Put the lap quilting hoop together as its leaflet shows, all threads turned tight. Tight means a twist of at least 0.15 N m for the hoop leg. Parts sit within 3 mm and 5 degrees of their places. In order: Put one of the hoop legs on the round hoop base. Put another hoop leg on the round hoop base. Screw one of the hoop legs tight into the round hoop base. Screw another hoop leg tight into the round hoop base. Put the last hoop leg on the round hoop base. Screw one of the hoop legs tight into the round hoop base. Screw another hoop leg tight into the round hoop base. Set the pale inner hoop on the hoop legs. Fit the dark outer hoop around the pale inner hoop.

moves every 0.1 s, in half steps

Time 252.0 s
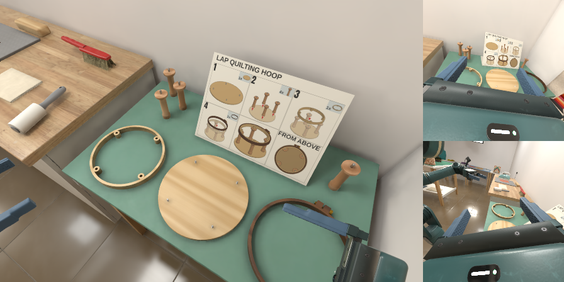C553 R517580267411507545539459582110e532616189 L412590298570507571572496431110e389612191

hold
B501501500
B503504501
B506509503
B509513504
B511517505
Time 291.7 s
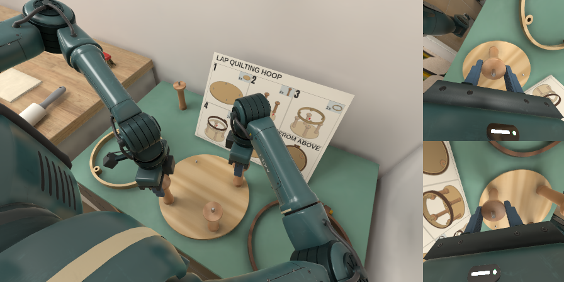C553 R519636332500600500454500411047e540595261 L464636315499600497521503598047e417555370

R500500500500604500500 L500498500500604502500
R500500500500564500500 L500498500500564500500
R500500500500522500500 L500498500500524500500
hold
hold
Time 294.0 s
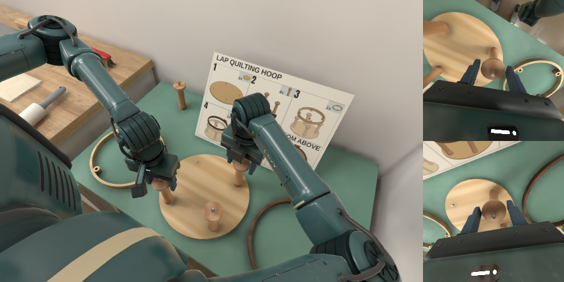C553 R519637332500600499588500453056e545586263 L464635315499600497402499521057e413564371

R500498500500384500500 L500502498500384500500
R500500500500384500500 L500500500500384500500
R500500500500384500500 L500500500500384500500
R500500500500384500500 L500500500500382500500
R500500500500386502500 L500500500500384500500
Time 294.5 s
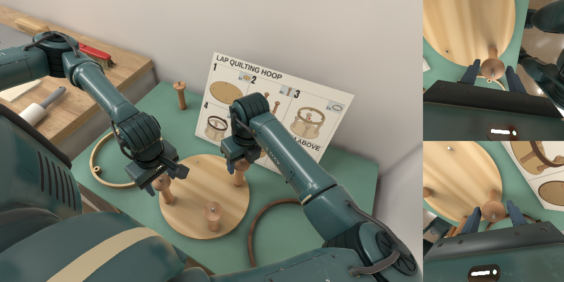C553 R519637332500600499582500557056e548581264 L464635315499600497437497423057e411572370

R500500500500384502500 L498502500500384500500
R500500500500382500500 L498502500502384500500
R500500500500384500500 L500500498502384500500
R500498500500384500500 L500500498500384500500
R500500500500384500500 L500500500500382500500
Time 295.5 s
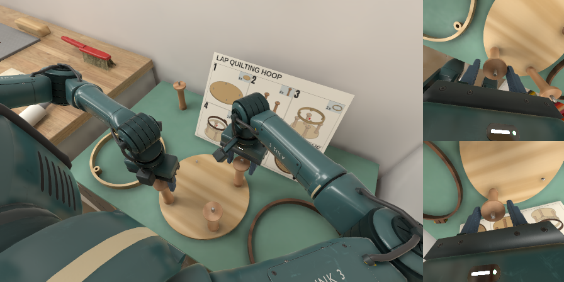C553 R519637332500600500416500555056e550573265 L464636315499600497596500471057e405589364

L500500500
hold
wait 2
L500502500
hold
hold
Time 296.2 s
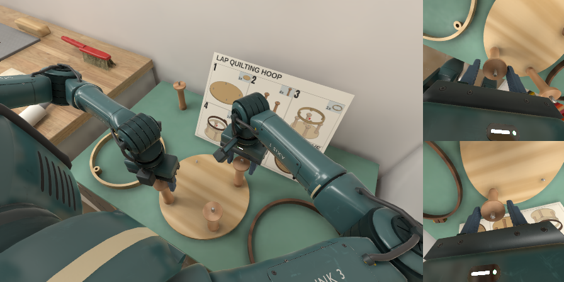C553 R519637332500600499416500555056e550573265 L464636315499600497596500471057e405589364

hold
R500500500500500500488 L500500500500500500488
hold
hold
hold
R500500500500526500500 L500500500500526500500
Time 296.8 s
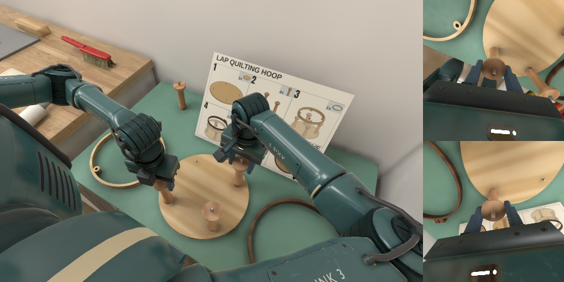C553 R519637332500600499416500555047e550573265 L464636315499600497596500471047e405589364

R500500500500570500500 L500500500500570500500
R500500500500602500500 L502500502500602500500
R500500500500612500500 L502500502500612500500
R500500500500612500500 L504500501500612500500
R500500502500612500500 L506500501500612500500
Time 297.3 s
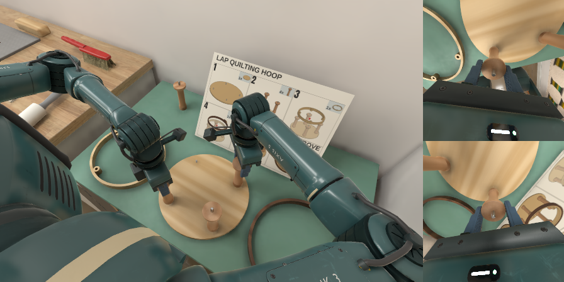C553 R519637332500600499489501599047e549576264 L464636315499600497538498408047e408581367

R500500502500612500500 L506500501500612500500
R500500500500614500500 L506498501500614500500
R500500500500612500500 L504498499500614498500
R500500500502612500500 L504498499500612498500
R498500500502612500500 L504498499500612500500
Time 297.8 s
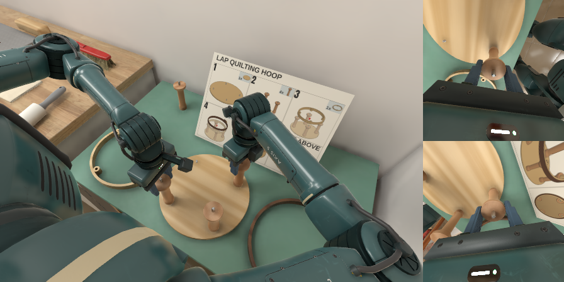C553 R519637332500600499582500558047e548581263 L464636315499600497438497422047e410572370

R500500500500612500500 L504498499500612500500
R500500500500614500500 L502498500500614500500
R500500500500614500500 L502498500500612500500
R500500500500612500500 L502498500500612500500
R500498500500612500500 L500498500500612500500
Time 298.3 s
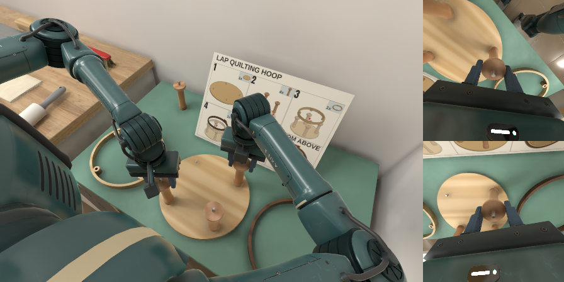C553 R519637332500600499590500456047e546586262 L465636315499600498401499517047e413564370

R500498500500612500500 L500496500500614500500
R500498502500612500500 L500496500500614500500
R500500500500612500500 L500498500500612500500
R500500500500614500500 L500498498500612500500
R500500500500612500500 L500498498500612500500
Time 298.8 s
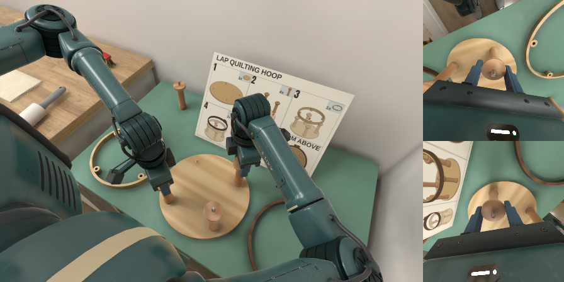C553 R519637332500600499505499400047e542591262 L465636315499600497467502594047e415558370

R500498500500612500500e479530498 L500498500502614500500
R500498500500614500500 L500496500502614500500
R500498500500612500500 L500496500500612500500
R500498500500586500500 L500498500500586500500
R500500500500542500500 L500498500502542500500
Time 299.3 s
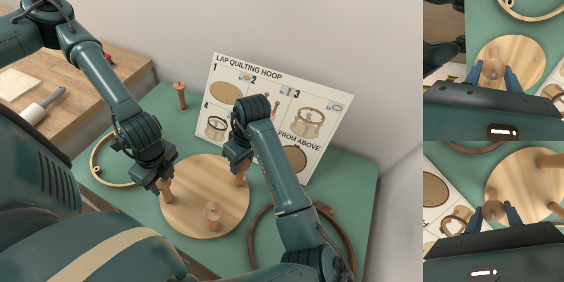C553 R519637332500600500419500441047e537599261 L465636315499600497561503579047e417553370

hold
hold
R500498500500500500500 L500498500500500500500
hold
R500498500500496500510 L500498500500496500510
R500498500500492500500 L500498500500492500500
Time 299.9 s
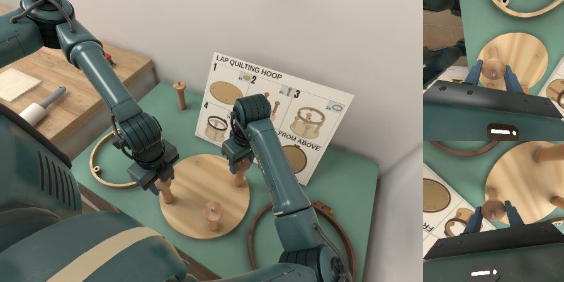C553 R519637332500600500417500444053e537599262 L465636315499600497564503577051e418553370

R500500500500478500500 L498498500500478500500
R500502500500458500500 L498500500500458500500
R500500500500432500500 L498500498498432500500
R500500500500404500500 L498500498498404500500
R500500500500390500500 L498500500500390500500
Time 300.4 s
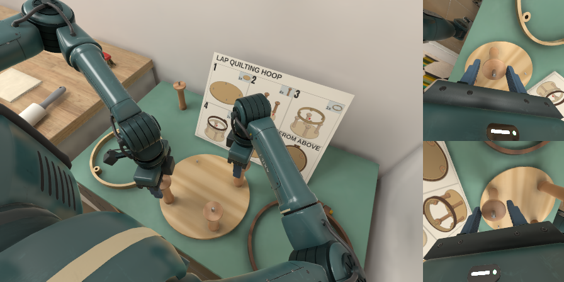C553 R519637332500600500466499406057e540595262 L464636315499600497507503600057e416555370

R500500500500386500500 L500500500500384500500
R500500500500384500500 L500502500498384500500
R498500500500384500500 L500502500500384500500
R500500500500384500500 L498500500500384500500
R500500500500384500500 L500500500500384500500
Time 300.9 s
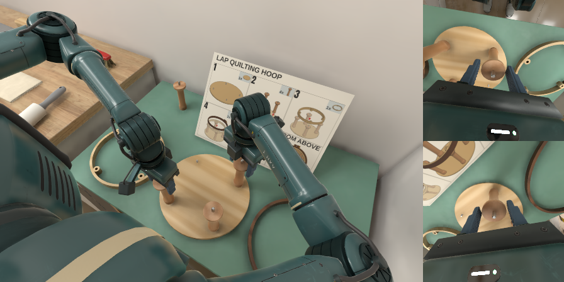C553 R519637332500600499568499427057e544588262 L464636315499600497414500552057e414562370

R500500500500384502500 L500500500500384500500
R500500500500384502500 L500500500500382500500
R500498500502384500500 L500500500500384500500
R500498500502384500500 L500502500500384498500
R500500498500384500500 L498502500500384498500
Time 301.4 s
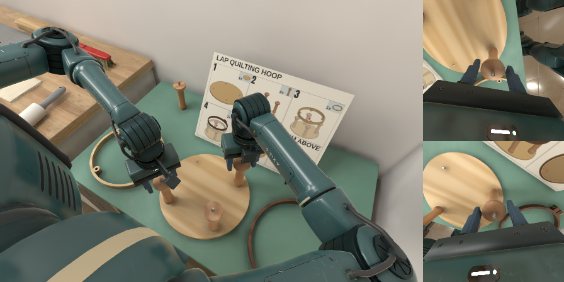C553 R519637332500600499596500528057e547582263 L464636315499600497415498447057e411569370

R500500500500384500500 L498500500500384500500
R500500500500384500500 L500500498500384500500
R500500500500384500500 L500502500500384500500e493526493
R500500500500384500500 L500502500500384500500
R500500500500382500500 L500500500500382500500
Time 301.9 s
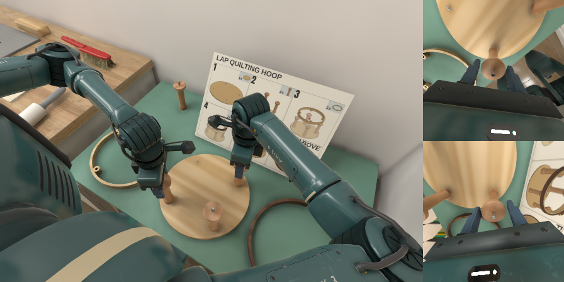C553 R519637332500600500519500598057e549578264 L464636315499600497509497400057e409577368

R500500500500384502500 L498500498500382500500
R500500500500384500500 L498500500502384500500
R500500500500384500500 L500500500502384500500
R500500500500384500500 L500500500500384500500
R502500500500410500500 L500502498500410500500
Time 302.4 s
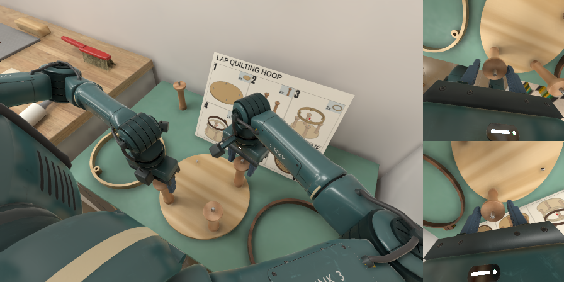C553 R519637332500600500423500563057e550574265 L464636315499600497592500461057e406587364

R500500500500456500500 L500502500500456500500
L500500500
hold
hold
R500500500500500500488 L500500500500502500488
hold
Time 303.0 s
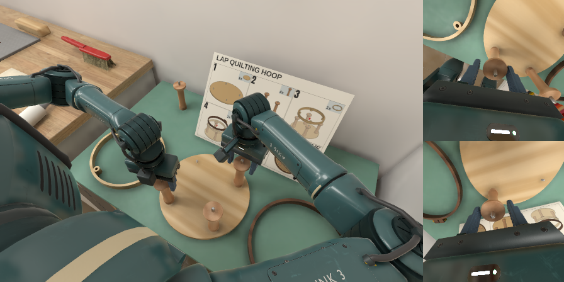C553 R519637332500600500416500555055e550573265 L464636315499600497596500471053e405589364

hold
hold
R500500500500526500500 L500500500500524500500
R500500500500572500500 L500500500500570500500
R500500500500602500500 L502500502500602500500
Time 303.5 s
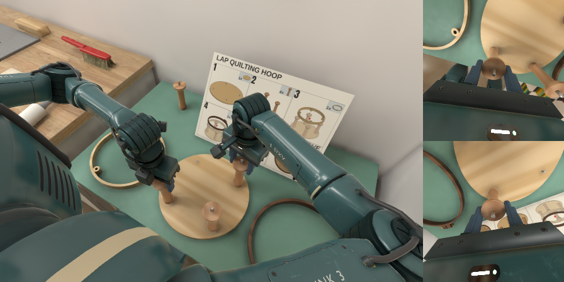C553 R519637332500600500432500574047e550574265 L464636315499600497586499449047e406587365

R500500500500610500500 L504500501500612500500
R500500500500614500500 L506500501500614500500
R500500500500614500500 L506500501500614500500
R498500502500612502500 L506498501500612500500
R498500502500612502500 L506498501500612498500
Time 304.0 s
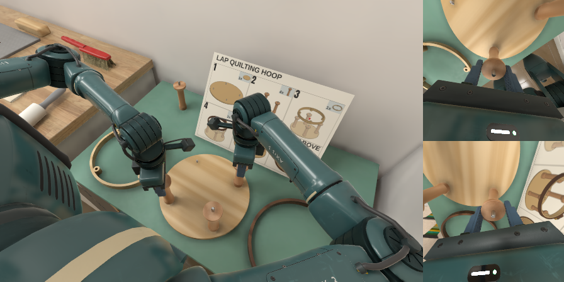C553 R520637332500600499531501595047e549578264 L464636316498600497497497400047e409577368

R498500500500614500500 L504498499500614498500
R498500500500612500500 L502498500500612500500
R498500500500612500500 L502498500500612500500
R498500500500612500500 L502498500500612500500
R500500500500612500500 L502498500500612500500
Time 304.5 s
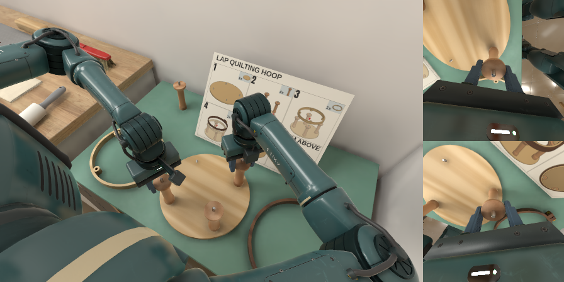C553 R519637332500600499598500518047e547582263 L465636316498600498411498455047e412569370

R500500500500612500500 L502498500500612500500
R500500500500614500500 L502498500500614500500
R500500500500614500500 L502498500500614500500
R500500500500614500500 L500496500500614500500
R500500500500612500500 L500496500500612500500
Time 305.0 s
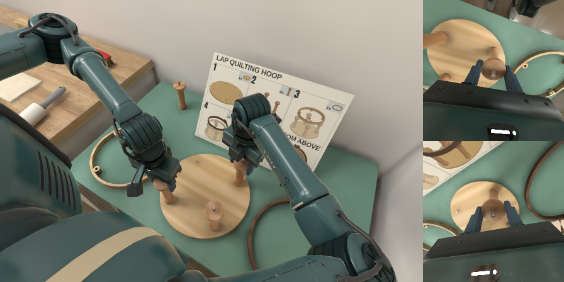C553 R519637332500600499563500423047e544588262 L465636316499600498417500556047e414562370

R500500500500612500500 L500498500500612500500
R500500500500612500500 L500498500500612500500
R502500500500614500500 L500498498500614500500
R502500500500612500500 L500498498502614500500
R500500500500612500500 L500496500502612500500
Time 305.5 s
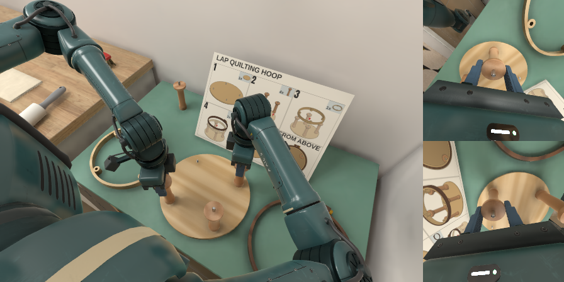C553 R519637332500600500463500407047e540594262 L465637316499600497510503599047e416556370

R500500500500612500500 L500496500502612502500
R500500500500588500500 L500498500500588502500
R500500500500542500500 L500498500500542500500
R500500500500510500500
hold
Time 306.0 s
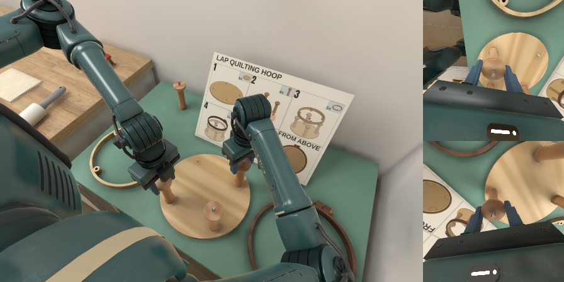C553 R520637332500600500416500446047e537598262 L465637316499600497565503576047e418553369

L500498500500500500500
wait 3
L500496500
hold
L500496500
hold
hold
R498500500500494500510 L500496500500494500510
R500500500500486500500 L498496500500486500500
R500500500500468500500 L498498500500470500500
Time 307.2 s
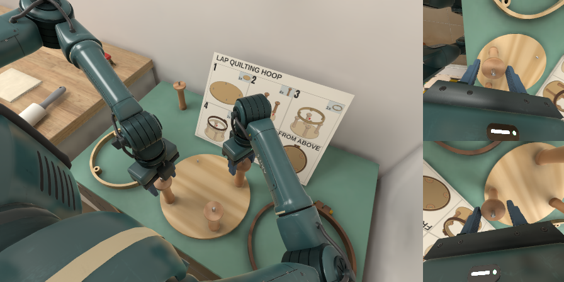C553 R519637332500600500421500439057e538598262 L465636316499600497559503581057e417553370

R502500500500446500500 L500502500500450500500
R502498500500418500500 L500502498500422500500
R500500500500396500500 L500500498500400500500
R500500500500386500500 L498500500500392500500
R502500500500384500500 L498502500498390500500
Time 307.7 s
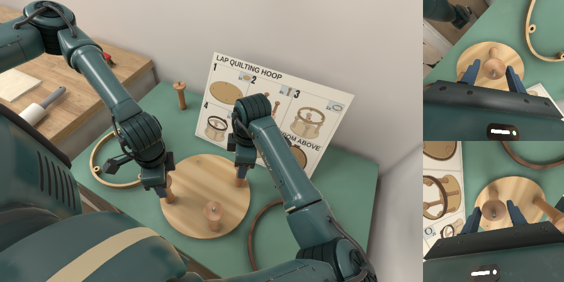C553 R520637332500600499498499400057e542592262 L465636316499600497479502598057e416557370

R500500500500384500500 L500500500498390500500
R500500500502384500500 L500500500500390500500
R500500500502384500500 L500500500500390500500
R500500500500384500500 L500500500500390500500
R500500500500384500500 L500502500500388500500
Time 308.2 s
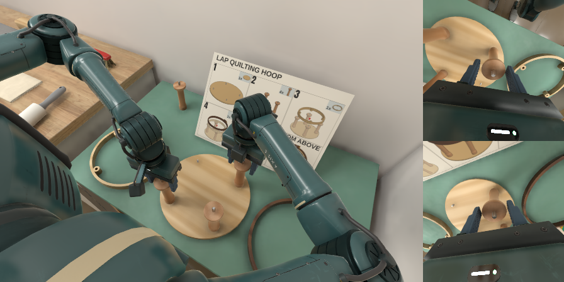C553 R520637332500600499588500453057e545586262 L465636316499600497405500530057e414563370

R500498500500384500500 L498502500500388500500
R500498500500384500500 L498500500500390500500
R500500500500384500500 L500500500500390500500
R500500500500384500500 L500500500500390500500
R500500500500384500500 L500500500500390500500
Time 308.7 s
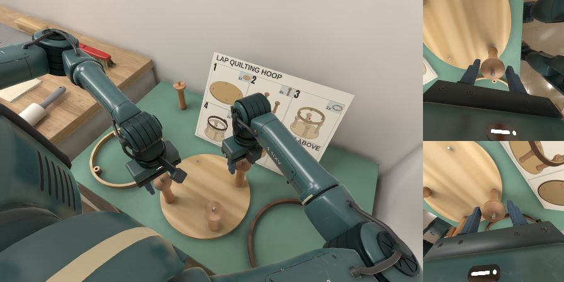C553 R520637332500600499582500557057e548580263 L465636316498600497426497433057e411570370

R500500500500384502500 L500500500500390500500e493524495
R500500500500384500500 L498502500500390500500
R500500500500382500500 L500502500502388500500
R498500500500382500500 L500500498502388500500
R500500498500384500500 L500500498500390500500
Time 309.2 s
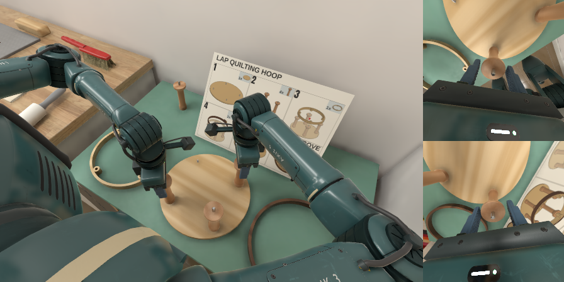C553 R520637332500600499485501599057e549576264 L465636315499600497522498402057e409578368

R500500500500384500500 L500500500500390500500
R500500500500386500500 L500502500502390500500
R500500500500384500500 L498502500502390500500e492528489
R500500500500384500500 L498500500500392500500
R502498500500384500500 L500500498500390500500
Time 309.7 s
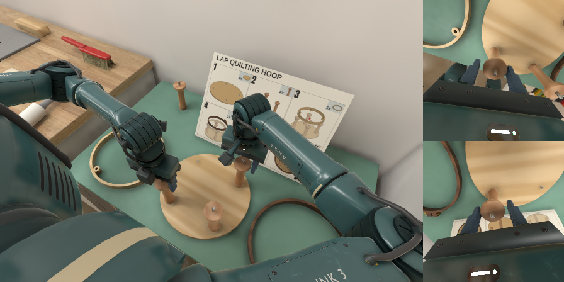C553 R520637332500600500405500532057e551572265 L465636316499600497595500470057e406587365

R502500500500384500500 L500500498502390500500
R500500500500392500500 L500500500502398500500
R500500500500432500500 L500500500500436500500
hold
R500500500 L500500500500498500500
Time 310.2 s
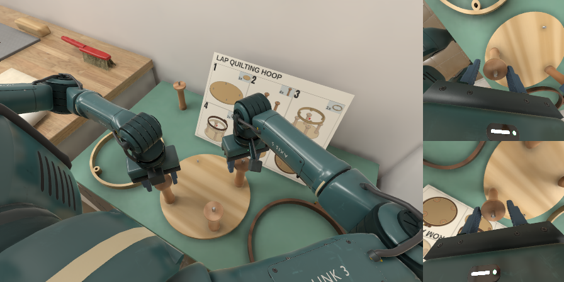C553 R520637332500600500405500470057e551570265 L465636316499600497596502529057e404594361

hold
hold
L500500500500500500500
R500500500500500500487 L500500500500500500487
hold
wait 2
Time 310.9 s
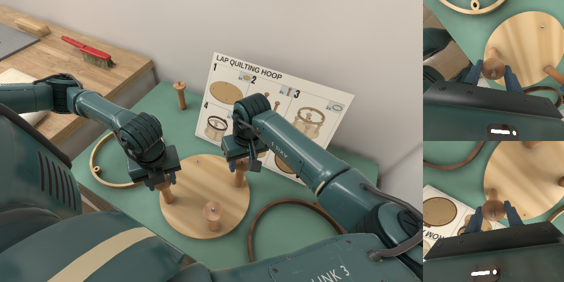C553 R519637332500600500405499470046e551570265 L465636316499600497596502529047e405593361

R502500500500526500500 L498502498500526500500
R502500500500570500496 L500500498500570500496
R502500500500602500500 L500500500500602502500
R502500500498612500500 L500500500498614502500
R502500500498614500500 L502500500498614502500
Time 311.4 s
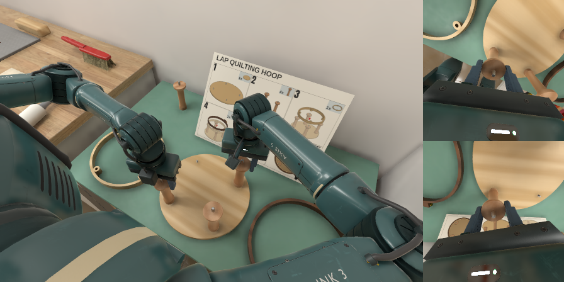C553 R520637332499600499406500535046e551572265 L465636316499600497593500463047e406587364

R502500502500612500500 L502500502500612500500
R502500502500612498500 L504500501500612500500
R500500502500612498500 L504500501500612500500
R500500500500612500500 L502500502500614500500
R498500500500612500500 L502498502500612500500
